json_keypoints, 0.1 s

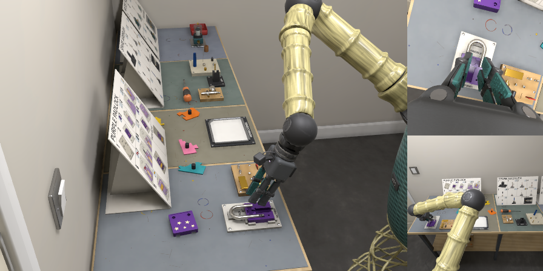R 610 114 81, 41 9 -91, 20 -98 0, 24. Base. Camera 679 1081 930, 7 -83 -56, -100 -8 -1
{"arm": {"points": [560.5, 104.1, 190.2, 605.9, 135.8, 81.5, 614.6, 93.1, 81.4]}, "base": [0.0, 0.0, 0.000]}

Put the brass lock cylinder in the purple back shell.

{"arm": {"points": [559.2, 53.2, 190.5, 603.8, 87.6, 81.7, 613.7, 39.0, 81.7]}, "base": [-0.2, 0.0, 0.000]}
